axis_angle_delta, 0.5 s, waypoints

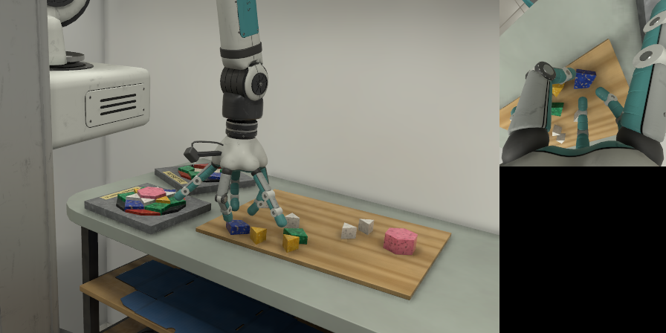R 432 -132 56, 0 0 -100, 100 -9 0, 47, tips 0 -31 146, 113 -37 129, 19 26 147, -18 26 147, -113 -36 129. Base. Camera -445 -509 416, 89 36 -27, 39 -92 7

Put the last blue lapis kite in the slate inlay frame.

position: 0.0 -0.1 -2.4; rotation: 0.01 0.23 -0.97 0.5; gripper: 2.3; thumb: 0.0 0.7 0.0; index: 0.0 0.0 0.0; middle: -0.5 -0.7 0.0; ring: 0.5 -0.7 0.0; little: 0.0 0.0 0.0
base: 0.0 0.0 0.0
